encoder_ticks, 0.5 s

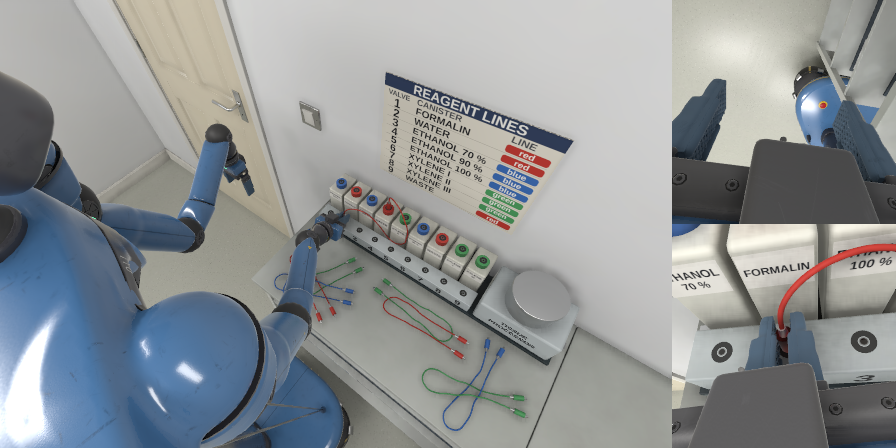R joints -37 22 51 -63 -31 76, 646 78 82, 88 8 -47, 8 -100 0, 12. L joints 27 20 91 0 -111 -27, 495 426 165, 1 0 -100, 0 -100 0, 94. Torso joints 787. Base. Camera 109 -391 1065, 41 40 -82, 62 -78 -6
1631,2303,2628,1330,1690,2909,12,2353,2280,3083,2048,781,1743,94,787,0,0,2048

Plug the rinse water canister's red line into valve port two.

1632,2293,2637,1339,1694,2898,0,2353,2281,3084,2048,778,1743,94,785,0,0,2048
